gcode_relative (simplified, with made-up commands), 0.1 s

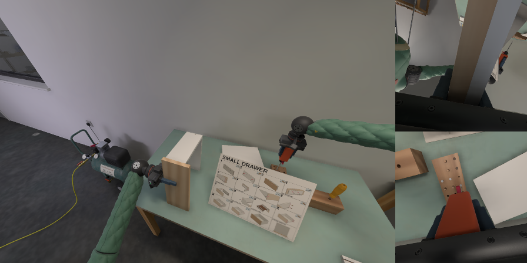R 681 -505 205, 0 0 -100, 36 93 0, 42. L 525 99 204, -35 -94 0, 93 -35 -12, 33. Base. Camera 146 -5 803, 78 0 -62, 0 -100 0

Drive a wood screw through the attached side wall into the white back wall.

T1 G91 G1 X-0.2 Y0.2 Z-7.6 A0.0 B0.0 C0.0 S31.9
T2 G91 G1 X0.0 Y0.0 Z0.0 A0.0 B0.0 C0.0 S0.0
